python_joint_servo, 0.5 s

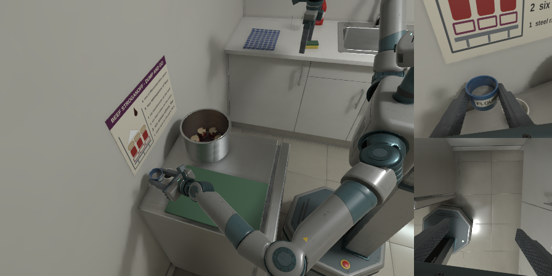R joints -15 131 39 109 -47 92 -140, 450 -354 343, 0 0 -100, 0 -100 0, 128. L joints 68 68 -74 94 -143 25 49, 808 493 103, 93 -10 -36, -11 -99 0, 55. Torso joints 621. Base. Camera 282 869 939, 38 -57 -73, -88 -48 -9
right.servo_j([-0.265, 2.286, 0.688, 1.896, -0.819, 1.614, -2.450])
right.gripper.move(0.128)
left.servo_j([1.189, 1.195, -1.289, 1.636, -2.498, 0.431, 0.852])
left.gripper.move(0.055)
torso.move(0.621)
base.move(0.000, 0.000, 0.000)

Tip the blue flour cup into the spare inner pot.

left.servo_j([1.323, 1.161, -1.278, 1.866, -2.433, 0.657, 0.853])
left.gripper.move(0.050)
